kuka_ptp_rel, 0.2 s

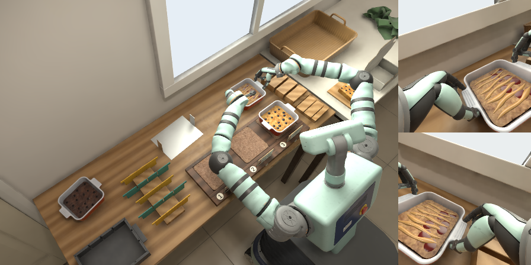R joints 115 79 -92 88 -88 47 -149, 695 -240 53, 1 45 -89, 100 -3 0, 29, tips 13 9 105, 13 66 105, 5 37 60. L joints 115 35 -75 71 91 -64 94, 700 -77 52, -2 -45 -89, -100 3 0, 29, tips 13 -9 105, 12 -65 105, 5 -36 60. Torso joints 89. Base. Camera 97 646 1217, 41 -34 -85, -64 -77 0

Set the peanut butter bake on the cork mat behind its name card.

R: PTP_REL {A1 2.05, A2 0.43, A3 0.57, A4 -0.11, A5 -0.10, A6 2.90, A7 -0.74}
R: GRIP(13.5)
R: SET_thumb({thumb_x 0.2, thumb_y 5.1, thumb_z -3.0})
R: SET_index({index_x 0.5, index_y -5.3, index_z -2.7})
R: SET_middle({middle_x 0.0, middle_y 0.1, middle_z -2.5})
L: PTP_REL {A1 1.62, A2 0.75, A3 0.91, A4 0.16, A5 2.21, A6 -2.08, A7 -0.13}
L: GRIP(13.9)
L: SET_thumb({thumb_x 0.3, thumb_y -5.5, thumb_z -2.3})
L: SET_index({index_x 1.0, index_y 4.6, index_z -2.2})
L: SET_middle({middle_x 0.0, middle_y -0.1, middle_z -2.5})
